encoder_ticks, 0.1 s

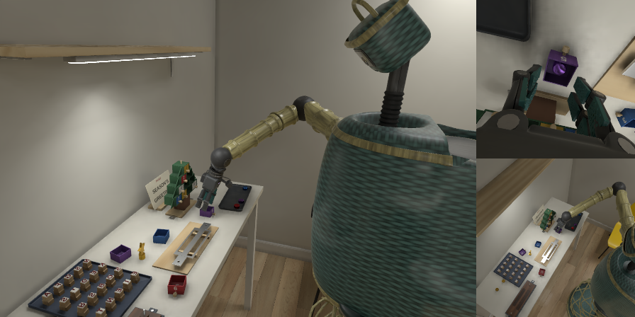R joints 104 57 59 120 -110 -61 63, 696 -261 58, 31 2 -95, -9 100 0, 58. Torso joints 663. Base. Camera 106 846 722, 35 -87 -34, -92 -38 3
3229,2699,2721,3409,793,1358,2769,58,663,0,0,2048

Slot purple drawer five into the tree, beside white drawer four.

3228,2705,2716,3422,781,1360,2779,58,663,0,0,2048
